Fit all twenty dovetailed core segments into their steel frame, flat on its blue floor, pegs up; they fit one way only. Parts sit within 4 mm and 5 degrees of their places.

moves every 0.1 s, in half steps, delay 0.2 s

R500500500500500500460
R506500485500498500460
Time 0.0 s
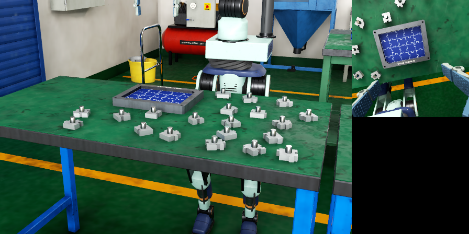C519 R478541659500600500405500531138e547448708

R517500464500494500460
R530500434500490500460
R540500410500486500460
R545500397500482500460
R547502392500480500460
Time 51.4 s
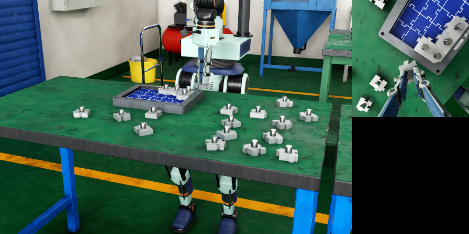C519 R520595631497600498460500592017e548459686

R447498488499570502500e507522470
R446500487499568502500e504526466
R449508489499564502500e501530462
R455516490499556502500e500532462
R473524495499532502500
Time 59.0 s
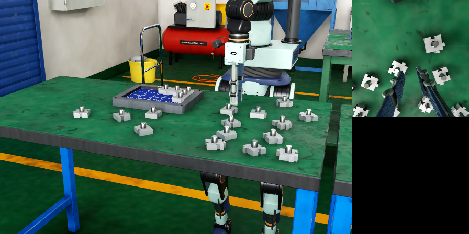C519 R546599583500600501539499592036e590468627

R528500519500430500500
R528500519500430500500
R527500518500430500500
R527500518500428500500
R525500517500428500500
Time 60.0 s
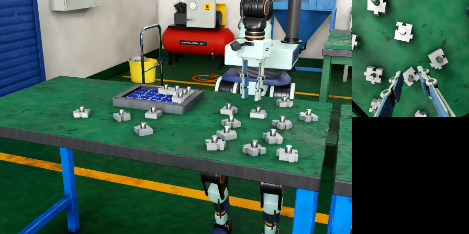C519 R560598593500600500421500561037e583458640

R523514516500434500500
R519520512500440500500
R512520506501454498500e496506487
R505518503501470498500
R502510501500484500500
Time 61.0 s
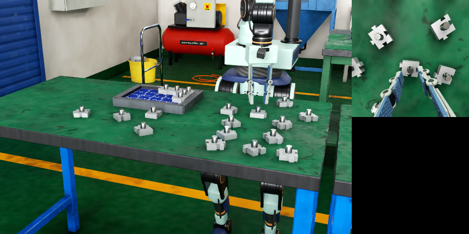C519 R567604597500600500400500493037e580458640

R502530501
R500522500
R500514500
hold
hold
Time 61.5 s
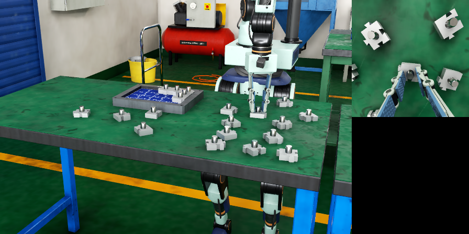C519 R567611597500600500400500493028e579462634

R500502500500500500490
R500502500500500500490
R500502500500500500490
R500502500500500500479
hold
hold
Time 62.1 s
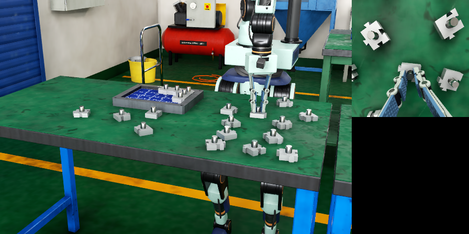C519 R567611597500600500400500493018e579462633

hold
hold
hold
hold
R500478500500506500500
R495452502500514500500
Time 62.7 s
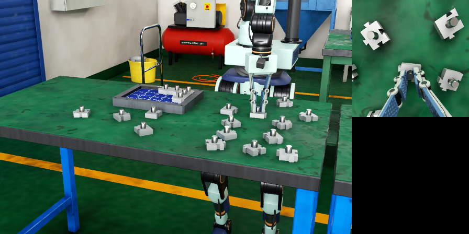C519 R567611597500600500400500493017e579462633

R473430509500534500500
R447424515501556498500
R424444521501568498500
R410470525503570499500
R407488528503570499500
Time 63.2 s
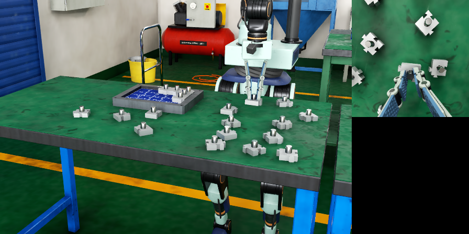C519 R561598599501600500402501519017e579455645

R410496530503570499500
R415498533500570500500
R419500534500570500500
R422500538500570500500
R426498538502570501500
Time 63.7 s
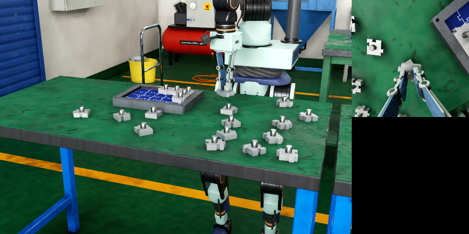C519 R537594607503600500435502576017e572455646

R429498542503570499500e484512483
R430500544501570498500
R431500545500570500500
R434498549500570500500
R437498553500568500500
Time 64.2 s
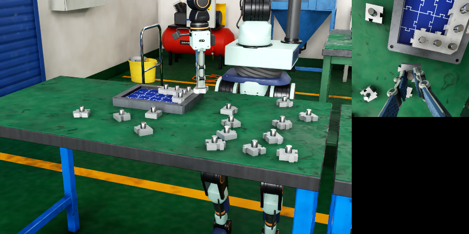C519 R516595618504600499497501600017e566458642

R436498554499568502500
R438498558499568502500
R437500564500570500500
R438500567500570500500
R441498571500570500500e461520489
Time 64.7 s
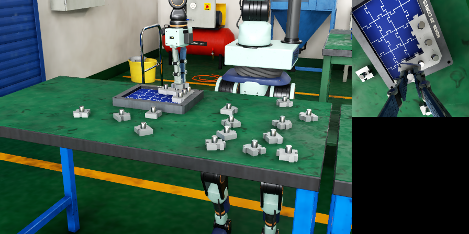C519 R498594632503600496560502580017e557461640

R440498577499570502500e456522489
R440500581499568502500e451524495
R443508579499562502500e447528497
R451516569501554503500
R473524540502532501500
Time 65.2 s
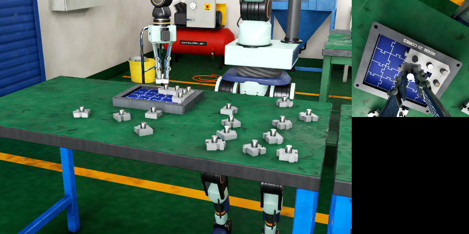C519 R482595653500600494597502525017e545467637

R494526512502510501500
R502522501
R503510499
R500502500
hold
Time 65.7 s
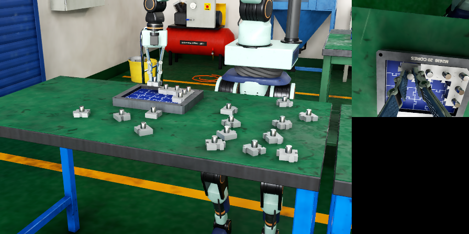C519 R475601662498600495600502499017e535473636

R500498500498500499500
R500498500
hold
hold
R501502498
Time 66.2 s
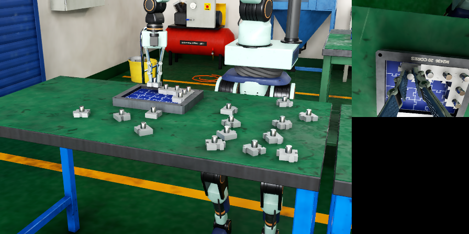C519 R475601662498600494600502499017e535473636

R503506499
R503508499
R500506500
R503502499
R504500497
R503502495
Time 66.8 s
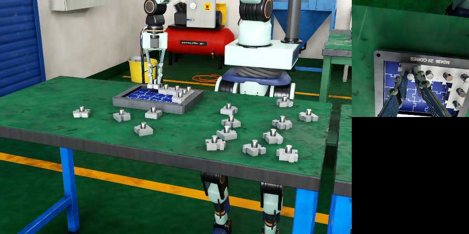C519 R475603662498600494600502499017e534474636

R499502493
R499506493503500499500
R500508496508500497500
R500508496508500497500
R501510498506500497500
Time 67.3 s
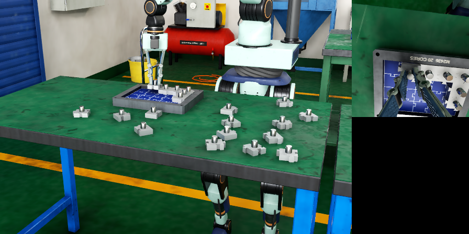C519 R475604661498600495600502499017e534474635

R502510501
R504508502
R504506505
R504504502
hold
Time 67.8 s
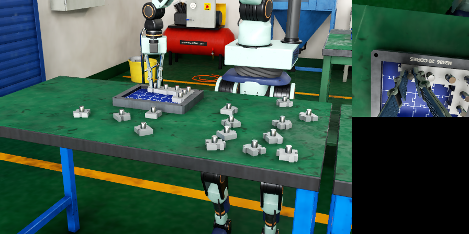C519 R475607661500600500600500499017e534478631

hold
R500498500500500500500
hold
hold
hold
R500500500500500500510
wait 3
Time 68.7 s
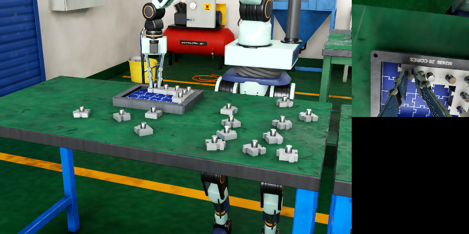C519 R475607661500600500600500499020e533478631

R502496501
R502478501
R506462492500494500510
R524462458500478500500
R540472424500462500500
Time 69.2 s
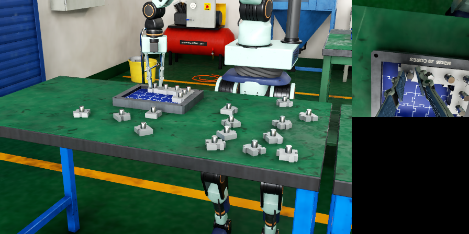C519 R476605661500600500600500499027e535476632

R549486406500452500500
R553496399501448498500
R554500397501444498500
R554500395500440500500
R554498397498438499500
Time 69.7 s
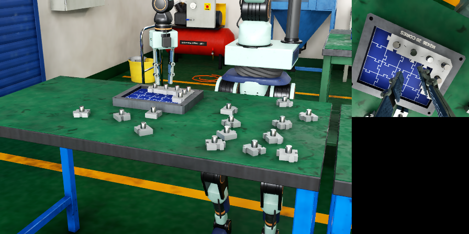C519 R486598642500600500594500534037e550469631

R554498395498436499500e541498490
R554500397498434499500
R554502395498432499500
R554500397498434499500
R554500395500434500500
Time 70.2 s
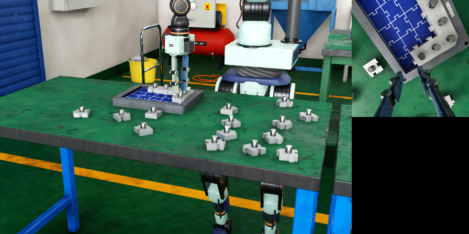C519 R501598613500600500557500582037e563468628

R554500395500434500500
R556500396498434499500
R554498397498436499500
R554500397498440499500
R554500395498442499500
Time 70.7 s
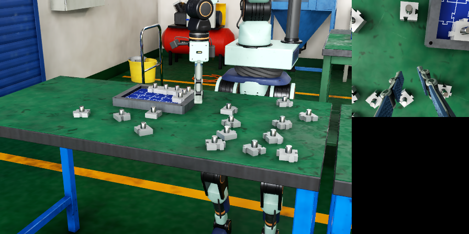C519 R516598584500600501497499600037e569471623

R553502399498446499500
R548506408498454499500e515536467
R541514422497462501500
R527524449497472501500
R512528477498482499500
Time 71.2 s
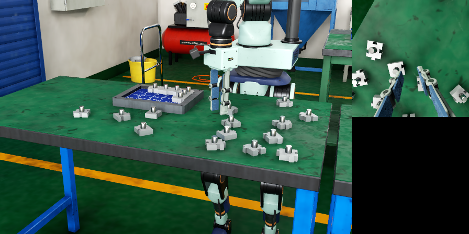C519 R529599559500600501450499587037e573480615

R502518492
R501506498
hold
hold
R498512499
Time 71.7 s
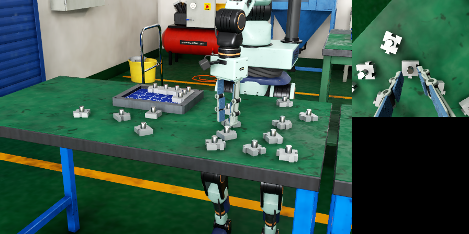C519 R534604549500600500435500576037e573485611

R498526499500500500490
R499534497
R501532498
R500522500
R500514500
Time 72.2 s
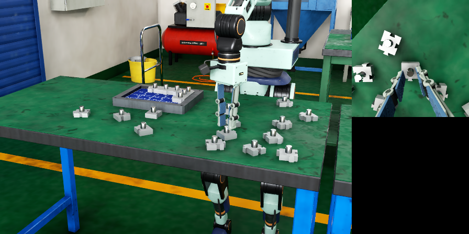C519 R534608549500600500435500576027e572487609

hold
R500504500
R500504500500500500473
hold
hold
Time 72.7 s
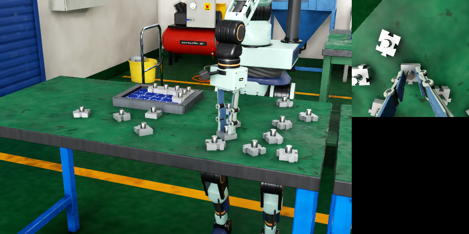C519 R534611549500600500435500576027e572489608

hold
hold
hold
hold
hold
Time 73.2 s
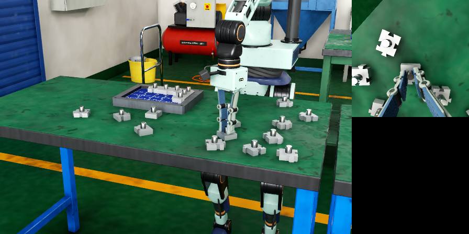C519 R534612549500600500435500576017e572489608

R499480502500502500500
R496454507500508500500
R483428527500524500500
R470420554501538498500
R453438577499546497500
R442466594501550498500
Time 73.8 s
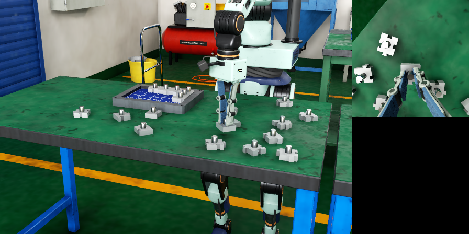C519 R533603551500600500441500581017e573483612

R438488603502554496500
R439496604502558496500
R439498604501560498500e484482523
R439498604501562498500
R439498604501562498500
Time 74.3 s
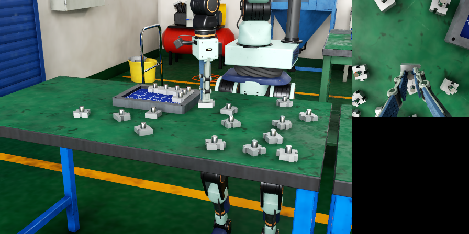C519 R518595576503600499487502599017e569471623

R438498603501564498500
R439500604499564497500
R439500604499564497500
R437498605499564497500
R437498605500564500500
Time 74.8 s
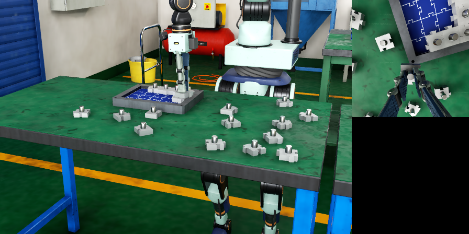C519 R501595605503600496546502589017e561467629

R438498603500562500500e461508507
R440500602500560500500
R439500604498558499500
R439498604498556499500
R437498605499554502500
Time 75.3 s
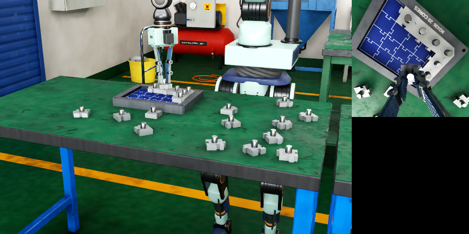C519 R484595633502600493589502546017e549468633

R440500602501550503500
R446506591499542502500
R455516574500534500500
R475526543502520501500
R494528512
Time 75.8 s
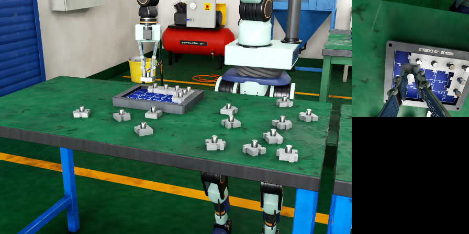C519 R467595661498600491600502499017e533472638

R503520499e491514491
R501508498500500500500
R500502500
hold
hold
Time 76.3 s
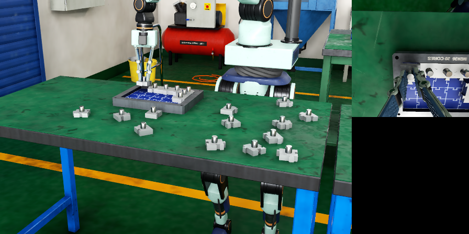C519 R464601667497600492599502490017e526477638

hold
R502500501
R503502499499502502500
R503504499
R500504500
R500504500
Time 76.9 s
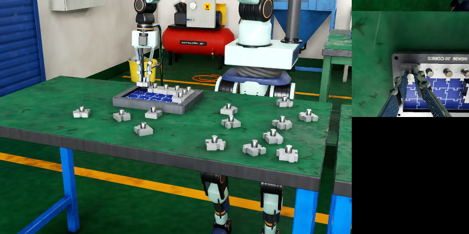C519 R464602667496600492599503489017e526477638

R504502497
R505500496
R501498494
R501502494502500496500
R501506494507500495500
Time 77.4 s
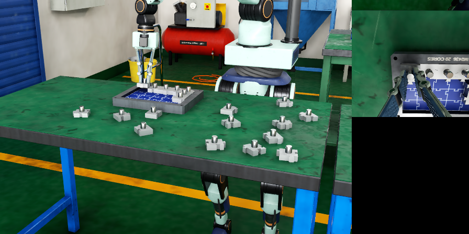C519 R465603666496600492599503489017e526477638

R501508494509500496500
R500510496508500497500
R501510498506500497500
R504508500
R505508503
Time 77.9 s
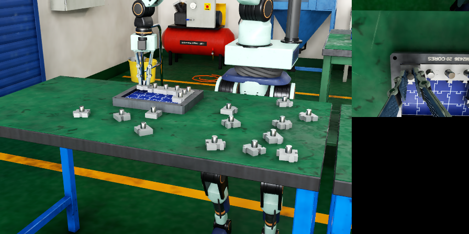C519 R464605665499600499599501489017e526481634

R504506502
R504504500
R504502500
hold
hold
R500498500500500500500
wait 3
R500500500500500500511
hold
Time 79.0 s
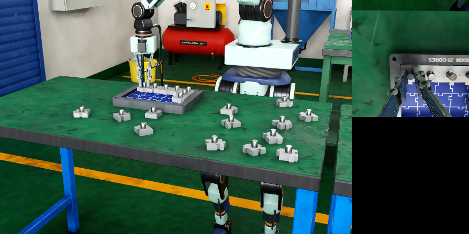C519 R464607666499600500599500489017e526483633

hold
hold
R503492499
R504472500
R517458489500490500509
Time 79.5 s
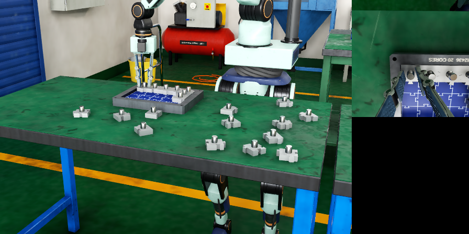C519 R464607666500600500599500489028e526483633

R548464460501472498500
R576478431501458498500
R589490420500450500500
R592498419500446500500
R592500419501442498500
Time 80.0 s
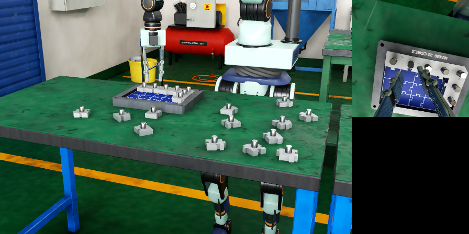C519 R477599655500600500599500513037e538474632

R593500417501440498500e572472504
R595500417500436500500e571474507
R594500418500436500500e563476513
R594500418499434497500e557480516
R595500421499432497500
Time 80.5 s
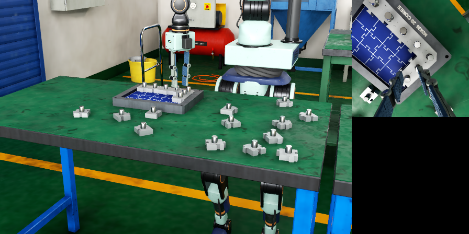C519 R503599632499600500575501566037e560463634

R595500421499432497500
R597500422500432500500
R599500423500430500500
R598498425499432497500
R598498425499434497500
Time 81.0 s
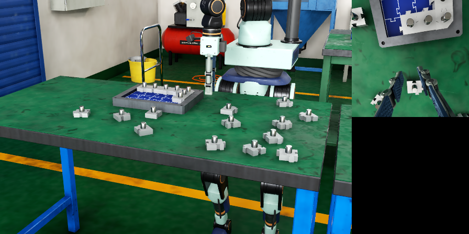C519 R529599611499600500519500598037e575459638

R598500425498436499500
R600500426498438499500
R600498426499440497500
R601498426499440497500e538516484
R598502429498446499500
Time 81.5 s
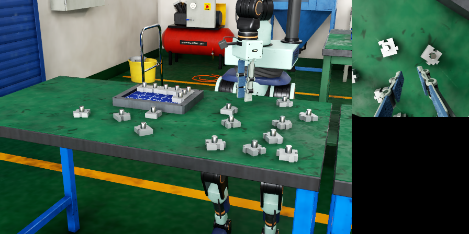C519 R556598590500600500458500591037e585460637

R592508435498452499500
R573514446498462499500
R544526467498474499500
R522528484498484499500
R505516494
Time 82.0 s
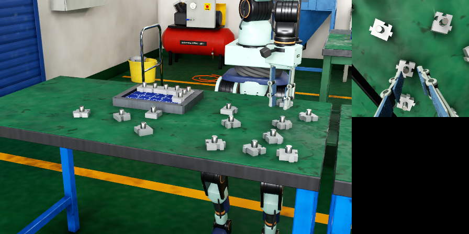C519 R580601573500600500422500563037e595466632

hold
hold
hold
R500512500
R500526500500500500491
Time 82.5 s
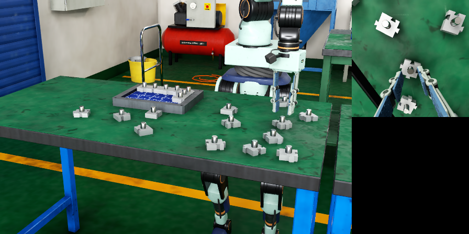C519 R582604572500600500419500559037e596468629

R498532499
R498530499
R500522500
R502514501
R500506500
